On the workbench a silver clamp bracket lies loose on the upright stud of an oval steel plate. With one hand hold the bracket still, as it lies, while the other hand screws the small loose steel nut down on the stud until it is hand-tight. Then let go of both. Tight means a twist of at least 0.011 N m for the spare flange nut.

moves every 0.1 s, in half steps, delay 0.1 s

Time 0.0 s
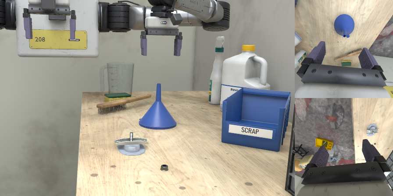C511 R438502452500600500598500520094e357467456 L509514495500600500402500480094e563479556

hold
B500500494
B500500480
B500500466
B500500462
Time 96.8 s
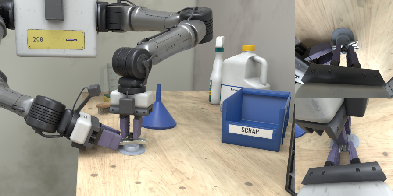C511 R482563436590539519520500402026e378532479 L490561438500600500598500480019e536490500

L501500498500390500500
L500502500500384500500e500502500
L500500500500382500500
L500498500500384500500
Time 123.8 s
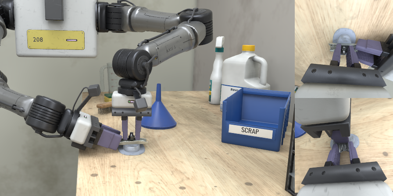C511 R482564436590539519520500402026e378532479 L490562438500600500401500484019e536491500

L499500502500408500500
L500500500500452500500
hold
hold
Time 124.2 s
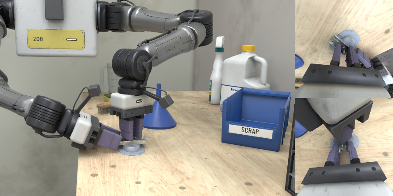C511 R482564436590539519520500402026e379532479 L490562438500600500429500429019e537492501

hold
L500500500500500500495
hold
hold
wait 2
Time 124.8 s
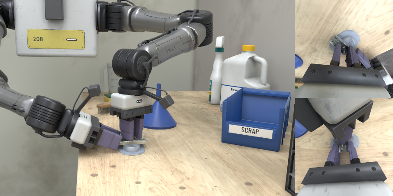C511 R482564436590539519520500402026e379532479 L490562438500600500430500429017e537492501

L500500500500500500496
hold
L500500500500500500496
L500502500500510500500
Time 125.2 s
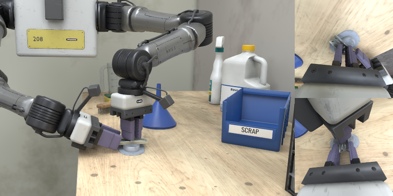C511 R482564436590539519520500402026e379532479 L490562438500600500430500429013e537492501

L499508502500526500505
L500512504500554500500
L500512504500590500500e499498497
L500512504500616500500e499496497
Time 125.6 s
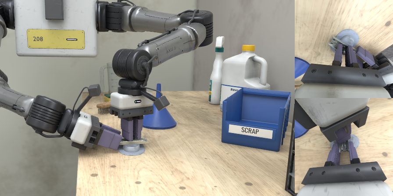C511 R482563436590539519520500402026e379532479 L490562438500600499413500451013e537492501

L500512504500624500500e496498494
L500512504501626498500e497500497
L500512504501628498500e497500497
L498512504502626501500e498504499
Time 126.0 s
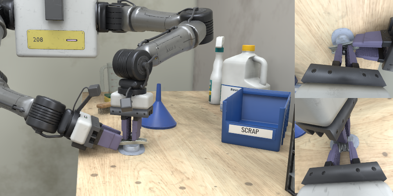C511 R482563436590539519520500402026e378532479 L490562438500600499407500536013e537491500

L498512504502626501500e498504499
L498512504500626500500e497498497
L498512504501626498500
L498512504501626498500
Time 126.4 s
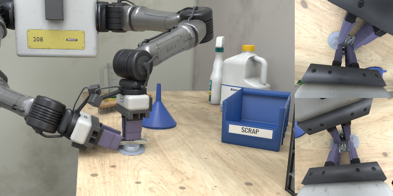C511 R482564436590539519520500402026e379532479 L490562438500600500470500595013e536490500

L498512504500626500500
L498512504500626500500e497500497
L500512504500626500500e497498497
L500512504501628498500e497498497
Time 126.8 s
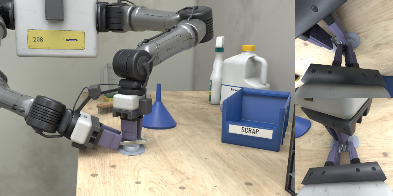C511 R482563436590539519520500402026e378532479 L490562438500600500556500583013e536490500

L500512504501626498500e497498497
L500512506502626501500
L500512506502626501500
L500508504501600498500
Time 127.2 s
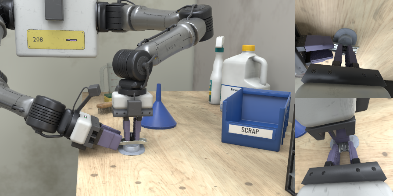C511 R482563436590539519520500402026e378532479 L490562438500600500600500508013e536488500

L499504502501552498500
L500500500
hold
hold
